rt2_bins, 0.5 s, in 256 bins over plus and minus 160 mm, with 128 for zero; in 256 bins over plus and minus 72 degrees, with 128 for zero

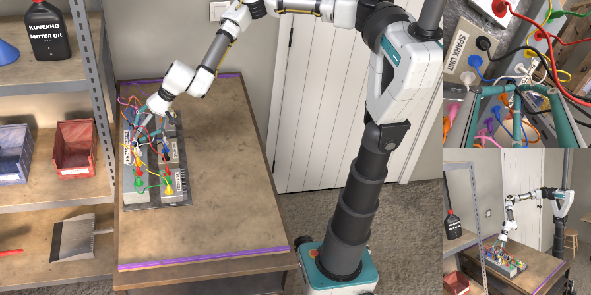R 765 -214 108, 53 1 -85, 85 -1 53, 9, tips 0 -11 197, 7 6 198, -11 5 199. Base. Camera 682 1005 1229, -12 -71 -70, -99 15 2

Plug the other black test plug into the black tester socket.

0 128 130 133 119 120 128 255 128 128 128 128 128 128 128 128 128 128 128 128
